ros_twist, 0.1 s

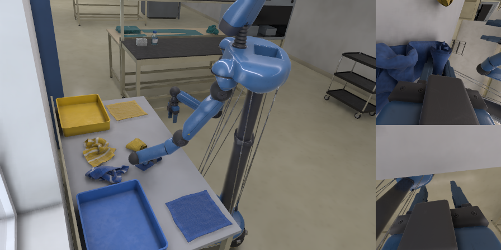R 395 -204 973, 0 0 -100, 66 -75 0, 59. L 435 102 861, -34 -84 -42, -23 -36 90, 28. Base. Camera 77 1511 2045, 10 -84 -54, -98 -18 11

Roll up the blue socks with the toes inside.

right_twist: {linear: {x: 0.000, y: 0.000, z: 0.000}, angular: {x: 0.00, y: 0.00, z: 0.00}}
right_gripper: {position: 0.060}
left_twist: {linear: {x: 0.009, y: 0.017, z: 0.008}, angular: {x: 0.22, y: -0.15, z: 0.08}}
left_gripper: {position: 0.038}
cmd_vel: {linear: {x: 0.000, y: 0.000}, angular: {z: 0.00}}
